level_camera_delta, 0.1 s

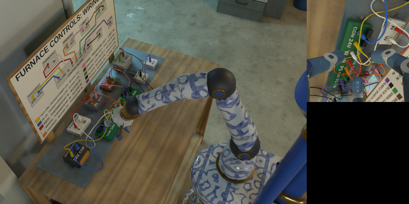R -155 1066 758, -38 86 33, -71 -50 50, 44, tips 0 -30 146, 26 15 147, -26 15 146. Base. Camera 2071, 1 77 63, 100 -1 0

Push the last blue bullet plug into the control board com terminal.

R525487488487496485499t500501500i500500500m500500500 B500500500
